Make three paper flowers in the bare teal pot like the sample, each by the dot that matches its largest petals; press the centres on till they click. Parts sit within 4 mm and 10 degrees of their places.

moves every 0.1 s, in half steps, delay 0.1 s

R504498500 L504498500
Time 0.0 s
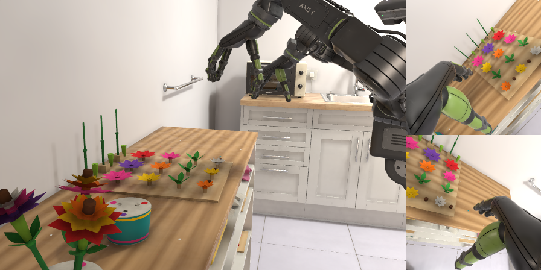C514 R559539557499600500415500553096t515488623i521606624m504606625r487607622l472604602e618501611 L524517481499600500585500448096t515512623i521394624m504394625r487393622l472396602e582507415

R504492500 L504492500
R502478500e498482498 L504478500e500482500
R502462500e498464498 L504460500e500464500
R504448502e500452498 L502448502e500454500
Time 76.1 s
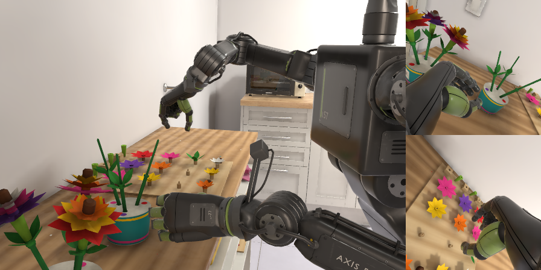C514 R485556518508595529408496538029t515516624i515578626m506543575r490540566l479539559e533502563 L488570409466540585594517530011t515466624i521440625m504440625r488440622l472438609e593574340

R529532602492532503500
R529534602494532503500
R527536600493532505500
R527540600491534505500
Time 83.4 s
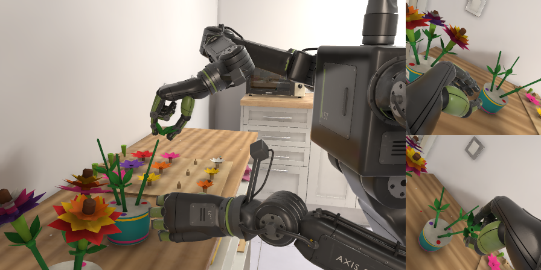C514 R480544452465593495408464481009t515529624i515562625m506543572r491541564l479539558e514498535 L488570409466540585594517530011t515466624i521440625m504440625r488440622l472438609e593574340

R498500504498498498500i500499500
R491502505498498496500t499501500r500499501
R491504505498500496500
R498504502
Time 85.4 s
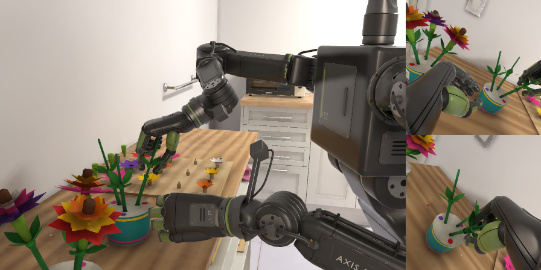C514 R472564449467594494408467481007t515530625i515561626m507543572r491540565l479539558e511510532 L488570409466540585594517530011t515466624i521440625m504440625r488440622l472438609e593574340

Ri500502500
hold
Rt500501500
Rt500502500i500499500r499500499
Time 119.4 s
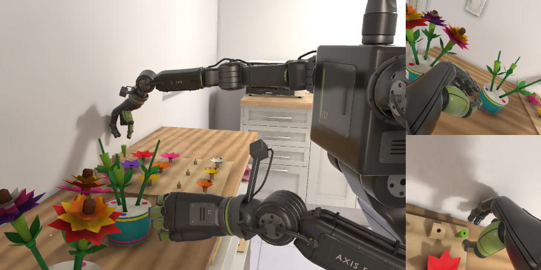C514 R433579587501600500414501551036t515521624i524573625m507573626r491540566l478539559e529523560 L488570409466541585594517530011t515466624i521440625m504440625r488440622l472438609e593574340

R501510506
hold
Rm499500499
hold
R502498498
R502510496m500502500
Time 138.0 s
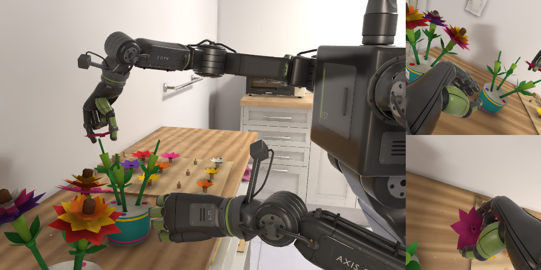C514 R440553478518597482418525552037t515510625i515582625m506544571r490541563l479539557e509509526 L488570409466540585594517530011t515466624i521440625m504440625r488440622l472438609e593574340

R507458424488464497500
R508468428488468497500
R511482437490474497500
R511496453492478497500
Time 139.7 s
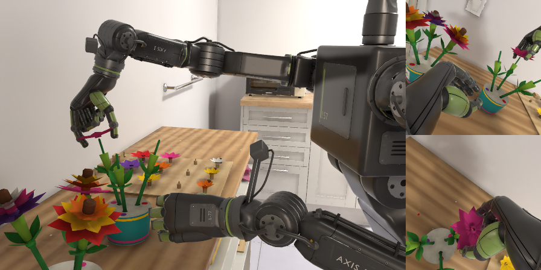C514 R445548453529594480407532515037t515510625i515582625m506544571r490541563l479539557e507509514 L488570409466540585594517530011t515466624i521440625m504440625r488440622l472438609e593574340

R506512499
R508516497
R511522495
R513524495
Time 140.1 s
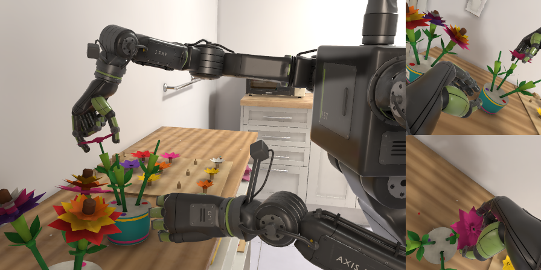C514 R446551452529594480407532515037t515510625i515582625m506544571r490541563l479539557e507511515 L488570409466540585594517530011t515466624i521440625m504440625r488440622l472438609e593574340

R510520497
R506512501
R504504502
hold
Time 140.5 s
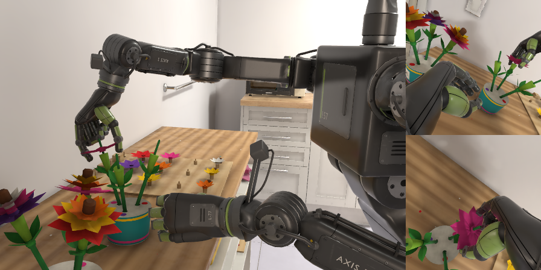C514 R447556451529594480407532515037t515510625i515582625m506544571r490541563l479539557e506513516 L488570409466540585594517530011t515466624i521440625m504440625r488440622l472438609e593574340

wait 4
R504498502
hold
hold
hold
Rt500501500i500499500
Rt500501500i500499500
Rt500498500i500502500
Rt500496500i500505500
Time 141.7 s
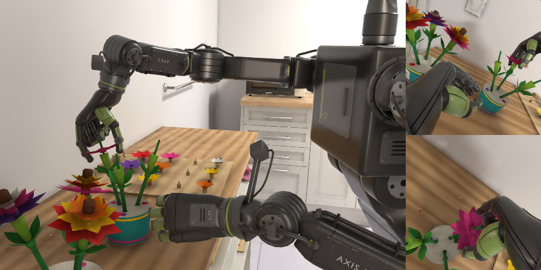C514 R447556451529593480407532515038t515510625i515582625m506544571r490541563l479539557e507513516 L488570409466540585594517530011t515466624i521440625m504440625r488440622l472438609e593574340

Rt500489500i500512500m500500501r500500501l500500501
Ri500511500m500500502r500500502l500500502
Rm500500503
Rr500500502l500500502
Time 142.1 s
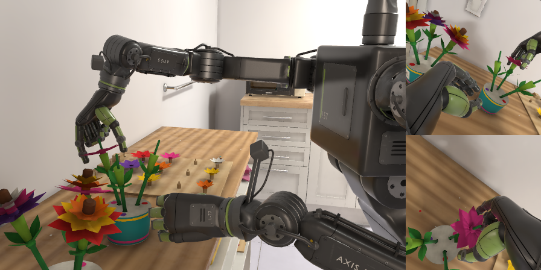C514 R447556451529593480407532515054t515500625i515594625m506544572r490541564l479539558e507513516 L488570409466540585594517530011t515466624i521440625m504440625r488440622l472438609e593574340

R499488506
R493472509r500499501
R488454519500502502500
R484440530502506502500
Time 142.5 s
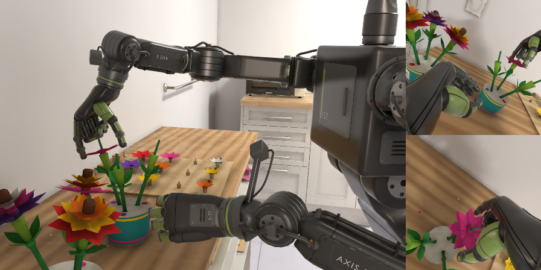C514 R446553452529594480407532515056t515499625i515595625m506544574r490540566l478539560e507512516 L488570409466540585594517530011t515466624i521440625m504440625r488440622l472438609e593574340

R486452557504516502500
R492482586508526503500
R500510607510534503500
R504522611512536503500e517512564
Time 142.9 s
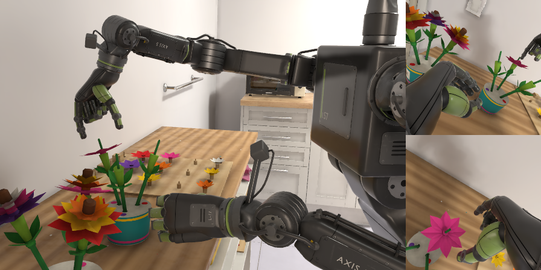C514 R443546466524595480409530530056t515499625i515595625m506544574r490540566l478539560e508507520 L488570409466540585594517530011t515466624i521440625m504440625r488440622l472438609e593574340

R506528609512534503500e517516560
R506532605512534503500e518520556
R504534603511534505500e522516555
R507538601512534503500
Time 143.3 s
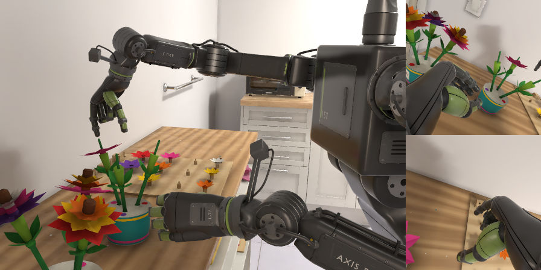C514 R444552489516597482420524555056t515499625i515595625m506544574r490540566l478539560e512510535 L488570409466540585594517530011t515466624i521440625m504440625r488440622l472438609e593574340

R507538601510534503500
R507536601509536505500
R509542600512536503500
R509542598512534503500
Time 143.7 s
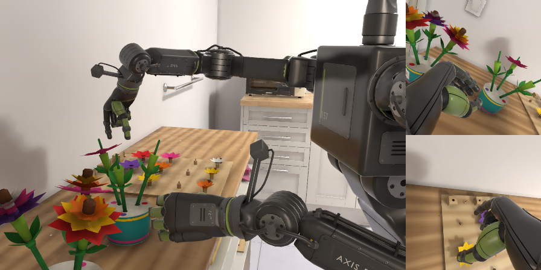C514 R444561511509599486437516576056t515499625i515595625m506544574r490540566l478539560e517513545 L488570409466540585594517530011t515466624i521440625m504440625r488440622l472438609e593574340

R507544597512534503500
R507546595512534503500
R508550591512534503500
R508554587511534505500
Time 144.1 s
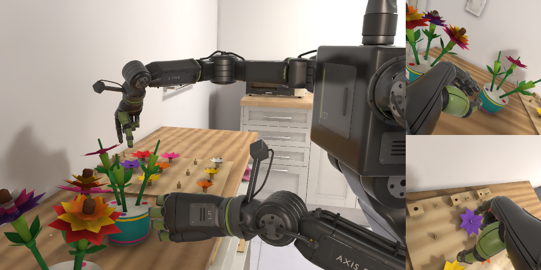C514 R445572533504600493458508590056t515499625i515595625m506544574r490540566l478539560e521517551 L488570409466540585594517530011t515466624i521440625m504440625r488440622l472438609e593574340

R508552575509530505500
R506546555508524503500
R504538533506518503500
R502528516504512502500
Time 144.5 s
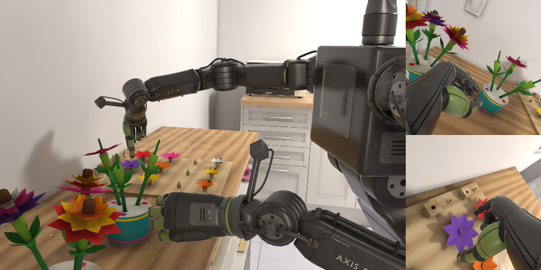C514 R446583547501600498477502597056t515499625i515595625m506544574r490540566l478539560e522522553 L488570409466541585594517530011t515466624i521440625m504440625r488440622l472438609e593574340

R503518506504508500500
hold
hold
hold
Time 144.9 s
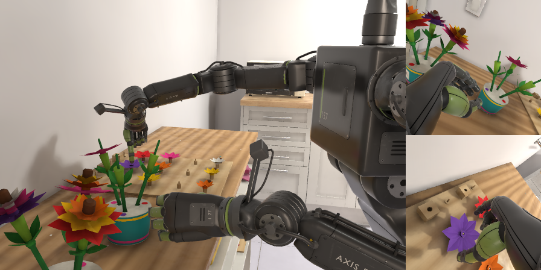C514 R446586549500600500482500598056t515499625i515595625m506544574r490540566l478539560e521525552 L488570409466540585594517530011t515466624i521440625m504440625r488440622l472438609e593574340

R502498500
R502500500
R502514500
R502530498498500502500
R502536498
R502532500
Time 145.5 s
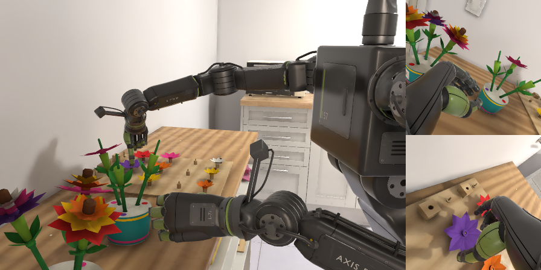C514 R446590549500600500482500598056t515499625i515595625m506544574r490540566l478539560e521526551 L488570409466540585594517530011t515466624i521440625m504440625r488440622l472438609e593574340

R502526500
R502516500
R504506500
hold
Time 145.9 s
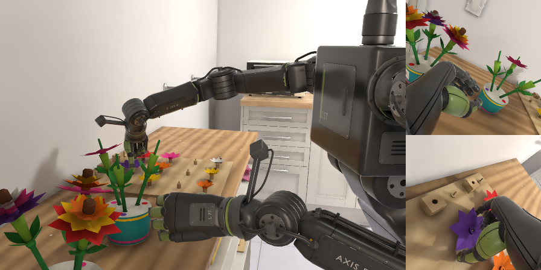C514 R446596549500600499482500598056t515499625i515595625m506544574r490540566l478539560e521529550 L488570409466540585594517530011t515466624i521440625m504440625r488440622l472438609e593574340

R502498500
hold
Rt500505500i500494500
Rt500511500i500488500
Rt500511500i500488500
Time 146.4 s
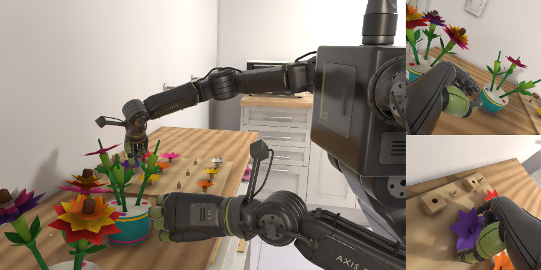C514 R446596549500600500482500598054t515500625i515594625m506544574r490540566l478539560e521529550 L488570409466540585594517530011t515466624i521440625m504440625r488440622l472438609e593574340

Rt500509500i500495500
Rt500503500i500497500
Rt500499500i500498500
R502494500t500499500i500497500m500500499r500500498l501500499
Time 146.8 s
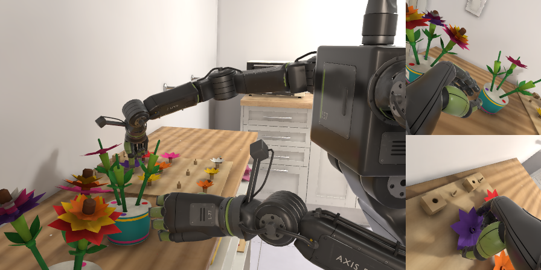C514 R446596549500600499482500598038t515510625i515583625m506544574r490540566l478539560e521529550 L488570409466540585594517530011t515466624i521440625m504440625r488440622l472438609e593574340

R502480500t500501500i500497500m500500498l501500498
R503462494500496498500t500503500m500500497r500501498
R505442476502484496500r500501498l500500498
R505430456505470494500i500498500
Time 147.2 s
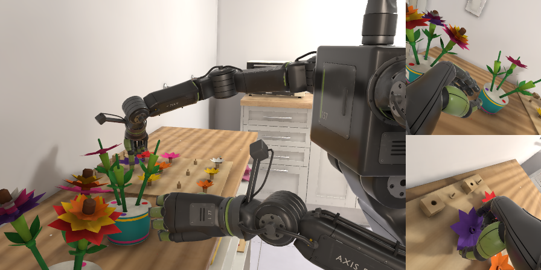C514 R446593548500600500481500598039t515509625i515581625m506544572r490540564l479539558e521527551 L488570409466540585594517530011t515466624i521440625m504440625r488440622l472438609e593574340

R507426440505464494500t500503500
R508430430503464492500
R511434425503462492500
R509436421505462493500
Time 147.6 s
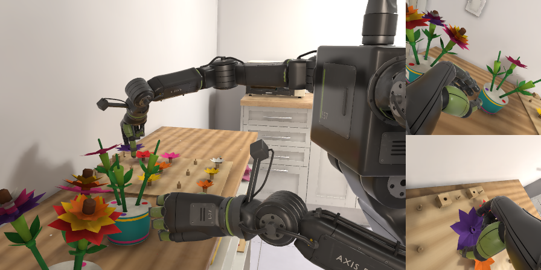C514 R447578537504600503458499591038t515510625i515581625m506544571r490541563l479539557e522520552 L488570409466540585594517530011t515466624i521440625m504440625r488440622l472438609e593574340

R509440419505462493500
R509442417503462492500
R509444417503462492500
R510448415503462492500
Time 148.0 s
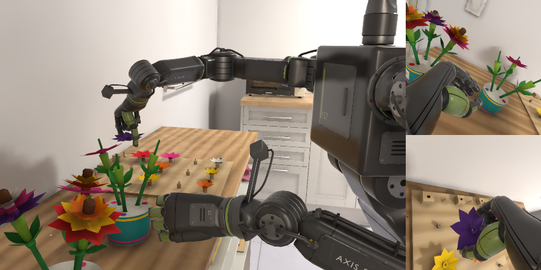C514 R449565520508599508434499575038t515510625i515581625m506544571r490541563l479539557e519514549 L488570409466540585594517530011t515466624i521440625m504440625r488440622l472438609e593574340

R512450413503462492500
R512452413503464494500
R510454413505464494500
R510458411505462493500
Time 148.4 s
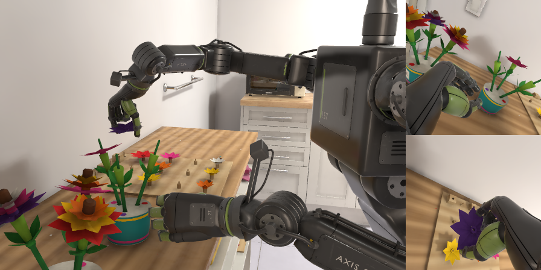C514 R451555501510599514416501554038t515510625i515581625m506544571r490541563l479539557e515508542 L488570409466540585594517530011t515466624i521440625m504440625r488440622l472438609e593574340

R510460409503462492500
R512462409503462492500
R512464409503462494500
R513468407503462494500
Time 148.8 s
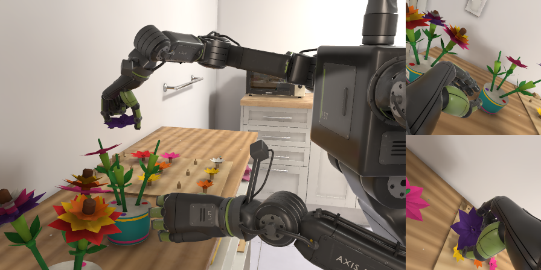C514 R453546481511597520404505528038t515510625i515581625m506544571r490541563l479539557e511503531 L488570409466540585594517530011t515466624i521440625m504440625r488440622l472438609e593574340

R513470407503464494500
R513474407503464492500
R513478405503462492500
R513482405503462494500
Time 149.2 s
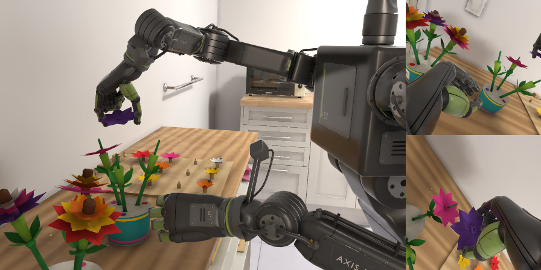C514 R455540461509596526400509501038t515510625i515581625m506544571r490541563l479539557e509499518 L488570409466540585594517530011t515466624i521440625m504440625r488440622l472438609e593574340

R513486405503462494500
R513492405503462494500
R515502405503462494500
R514510409503464494500
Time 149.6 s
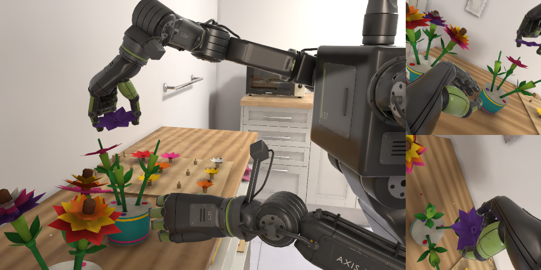C514 R457537440506595531405515473038t515510625i515581625m506544571r490541563l479539557e508498502 L488570409466540585594517530011t515466624i521440625m504440625r488440622l472438609e593574340

R512520427503468494500
R510528447502474496500
R507530475500482498500
R507526495500488498500
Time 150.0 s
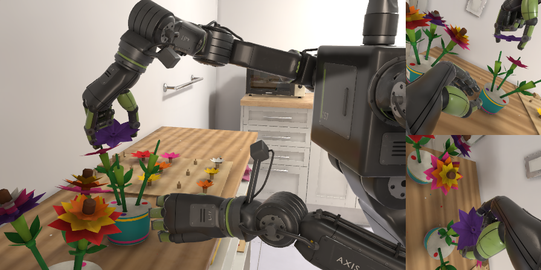C514 R459542423503594535415520452038t515510625i515581625m506544571r490541563l479539557e509500489 L488570409466540585594517530011t515466624i521440625m504440625r488440622l472438609e593574340

R504514504
R504504504498498500500
hold
hold
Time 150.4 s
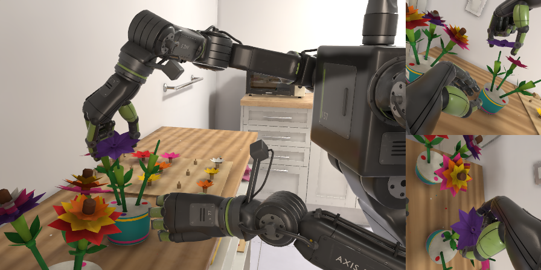C514 R460546422501594535418521447038t515510625i515581625m506544571r490541563l479539557e509502489 L488570409466540585594517530011t515466624i521440625m504440625r488440622l472438609e593574340

R504504504500500502500
R503512506498500504500
R503512506
R503506506
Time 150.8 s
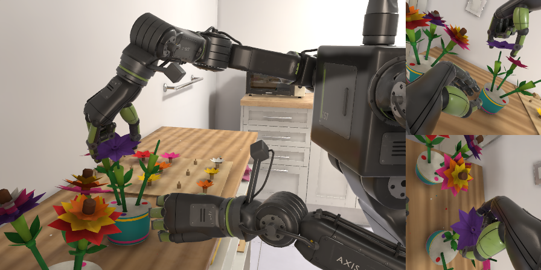C514 R460547422500594534418519447038t515510625i515581625m506544571r490541563l479539557e508503490 L488570409466540585594517530011t515466624i521440625m504440625r488440622l472438609e593574340

R503504506
R503506506
R501510506
R501514508
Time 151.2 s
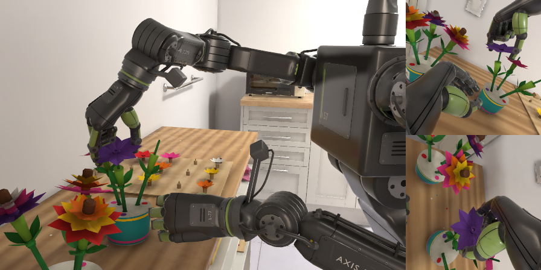C514 R460549423500594533418519446038t515510625i515581625m506544571r490541563l479539557e508504492 L488570409466540585594517530011t515466624i521440625m504440625r488440622l472438609e593574340

R503520512
R504526515
R503522512
R503516510
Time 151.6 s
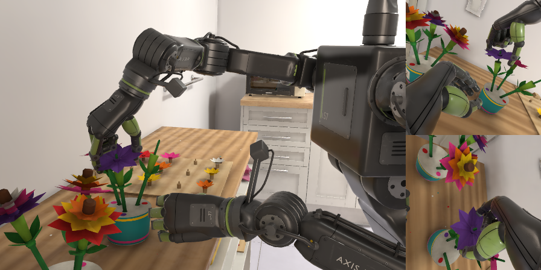C514 R460554425500594533418519447038t515510625i515581625m506544571r490541563l479539557e507506494 L488570409466540585594517530011t515466624i521440625m504440625r488440622l472438609e593574340

hold
hold
hold
R502498502t500501500i500499500
Rt501500500i500499500
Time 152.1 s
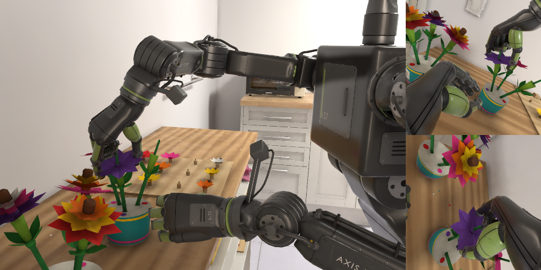C514 R460556426500594533418519447038t515509625i515581625m506544571r490541563l479539557e507507495 L488570409466540585594517530011t515466624i521440625m504440625r488440622l472438609e593574340

Rt500498500i500502500
Rt500496500i500505500
Rt499489500i500513500m500500501r500500501l500500501
Rt500490500i500512500m500500502r500500502l500500502
Rt500494500m500500503
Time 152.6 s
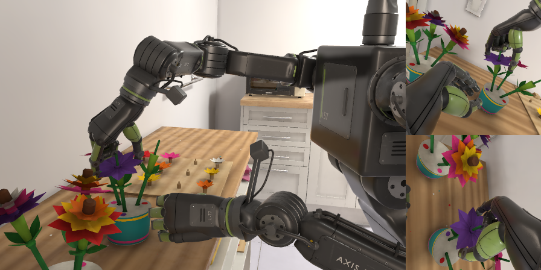C514 R460556426500594533418519447050t515502625i515591626m506544571r490541563l479539557e507507495 L488570409466540585594517530011t515466624i521440625m504440625r488440622l472438609e593574340

Ri500502500r500500502l500500502
R502488498
R503472492
R501450490500502502500
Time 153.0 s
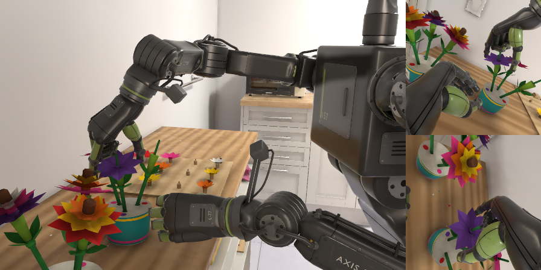C514 R460555425500594533418519447056t515498625i515595626m506544574r490541565l478539559e507507495 L488570409466540585594517530011t515466624i521440625m504440625r488440622l472438609e593574340

R500428496500508502500
R499426526498518504500e504468504
R496444570497528506500r500499501e499480548
R494466604495534506500
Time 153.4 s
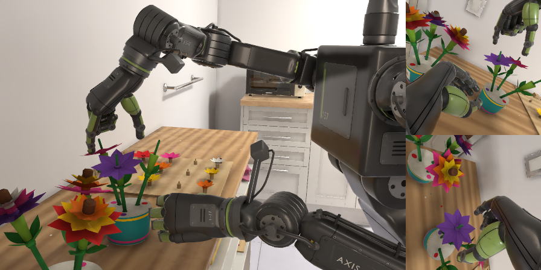C514 R460541427501595533413517454056t515498625i515595626m506544574r490541565l478539560e508501493 L488570408466540585594517530011t515466624i521440625m504440625r488440622l472438609e593574340

R495480616495538506500
R495490616497538506500
R495496614497538506500
R497500612497536506500
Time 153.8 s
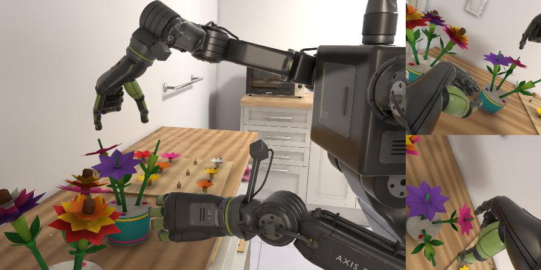C514 R458538452505596529403511480056t515498625i515595626m506544574r490540566l478539560e508498512 L488570409466540585594517530011t515466624i521440625m504440625r488440622l472438609e593574340

R497504614497536506500
R495508616495538506500
R495512616495538506500
R497516614497538506500
